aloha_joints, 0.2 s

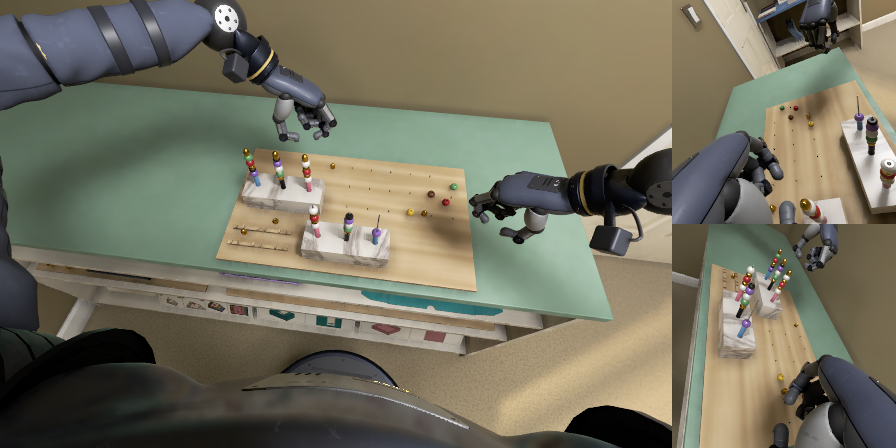R joints 82 79 -93 128 91 -45 -9, 403 -221 161, -5 4 -100, 57 82 0, 11, tips 17 29 106, 17 66 108, 6 44 74, -10 40 66, -21 39 59. L joints 93 45 -99 91 121 -57 -32, 525 125 198, -20 -4 -98, -32 95 3, 13, tips 17 -27 106, 17 -67 108, 7 -43 74, -10 -40 66, -21 -39 60. Torso joints 714. Base. Head 8 60. Camera 116 10 609, 50 7 -86, 14 -99 0
[1.631, 0.784, -1.736, 1.594, 2.108, -0.989, -0.554, 0.13, 0.017, -0.027, 0.106, 0.017, -0.067, 0.108, 0.007, -0.043, 0.074, -0.010, -0.040, 0.066, -0.021, -0.039, 0.060, 1.427, 1.371, -1.631, 2.226, 1.588, -0.793, -0.156, 0.11, 0.017, 0.029, 0.106, 0.017, 0.066, 0.108, 0.006, 0.044, 0.074, -0.010, 0.040, 0.066, -0.021, 0.039, 0.059, 0.714, 0.000, 0.000, 0.000, 0.143, 1.044]

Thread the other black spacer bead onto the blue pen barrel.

[1.555, 0.730, -1.689, 1.346, 2.212, -1.167, -0.840, 0.14, 0.017, -0.027, 0.106, 0.017, -0.067, 0.108, 0.007, -0.044, 0.074, -0.010, -0.040, 0.066, -0.021, -0.039, 0.060, 1.427, 1.371, -1.632, 2.225, 1.590, -0.792, -0.158, 0.11, 0.017, 0.029, 0.106, 0.017, 0.066, 0.108, 0.006, 0.044, 0.073, -0.010, 0.041, 0.065, -0.021, 0.039, 0.059, 0.714, 0.000, 0.000, 0.000, 0.143, 1.044]
